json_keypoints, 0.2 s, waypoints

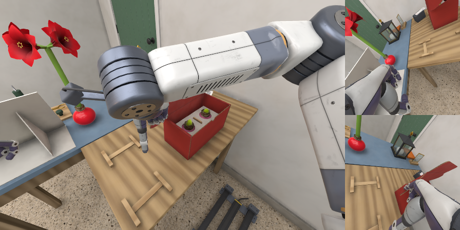R 399 46 1020, 0 1 -100, 100 -8 0, 72, tips 15 -12 123, 16 105 124, 6 44 75, -10 40 66, -21 39 60. L 344 441 958, 1 0 -100, -94 34 -1, 25, tips 16 -19 107, 17 -75 107, 6 -43 74, -10 -40 66, -21 -39 59. Base. Head -4 40. Camera 134 -5 1296, 77 -5 -64, -6 -100 0
{"right": {"points": [398.9, 45.0, 1140.0, 353.6, 49.5, 1019.9, 444.8, 42.2, 1020.1], "thumb": [15.2, -12.5, 122.9], "index": [16.0, 104.5, 124.2], "middle": [6.3, 43.7, 74.6], "ring": [-9.6, 40.3, 66.3], "little": [-21.5, 38.6, 60.3]}, "left": {"points": [342.8, 441.5, 1078.5, 322.8, 448.9, 958.3, 364.7, 433.7, 958.7], "thumb": [16.2, -19.5, 106.6], "index": [16.8, -74.7, 107.3], "middle": [6.3, -43.4, 73.7], "ring": [-9.6, -40.4, 65.9], "little": [-21.5, -39.3, 59.2]}, "base": [0.0, 0.0, 0.000], "head": [-0.062, 0.697]}

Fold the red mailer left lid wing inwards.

{"right": {"points": [391.9, -0.9, 1142.2, 346.0, 3.3, 1022.3, 437.2, -4.2, 1022.1], "thumb": [15.1, -12.6, 123.3], "index": [15.1, 106.1, 124.4], "middle": [6.1, 44.0, 74.4], "ring": [-9.7, 40.3, 66.7], "little": [-21.0, 38.4, 60.4]}, "left": {"points": [343.3, 440.9, 1078.6, 323.1, 448.5, 958.5, 365.1, 433.3, 958.8], "thumb": [16.4, -19.1, 106.3], "middle": [6.3, -43.4, 73.8], "ring": [-9.6, -40.4, 65.4], "little": [-20.9, -38.6, 58.8]}, "base": [-0.1, 0.1, 0.000], "head": [-0.061, 0.695]}
